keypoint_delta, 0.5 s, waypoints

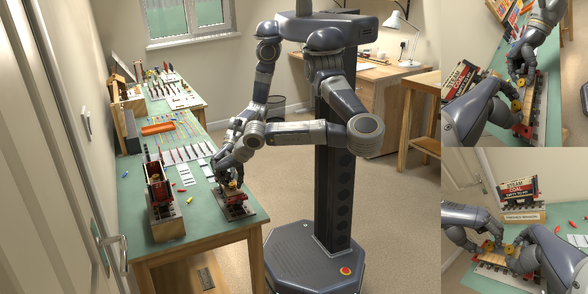R -50 638 1065, 21 63 -75, -96 -2 -29, 9, tips 19 29 123, 17 63 123, 7 43 72, -10 40 64, -21 39 58. L -29 624 1000, 1 100 0, 82 -1 -57, 31, tips 15 -24 124, 24 -70 126, 7 -70 126, -10 -40 64, -21 -39 59. Base. Camera 719, -5 43 90, 99 11 0

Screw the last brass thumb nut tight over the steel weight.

R501511498506504505496505502t495497501i498505501m500500500r500500500l500500499 L498499498509501547487500458t500500500i500500500m500500500r500500501l500500501 B500500500
